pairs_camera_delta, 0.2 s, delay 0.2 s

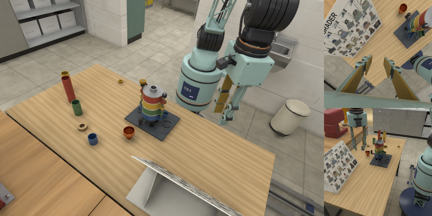R 213 18 649, -10 72 69, -9 -69 71, 49. Base. Camera 774, 11 -71 -70

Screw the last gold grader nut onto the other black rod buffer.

position x=-97 y=-58 z=+39 rotation rx=+2.3 ry=-11.2 rz=-9.7 | base forward=+0 left=+0 turn_left=+0.0
